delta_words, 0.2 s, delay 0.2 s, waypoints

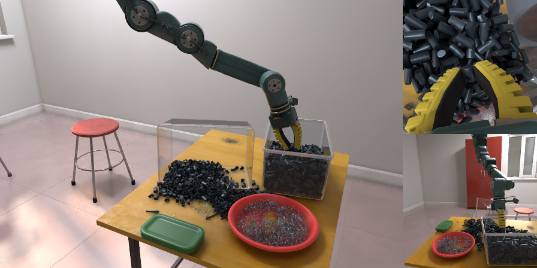R 308 465 987, 36 93 -5, 83 -35 -44, 14. Base. Camera 603, 0 39 92, 100 0 0

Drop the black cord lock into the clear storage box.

R down 1 tipaway 0 open 19 B500500500
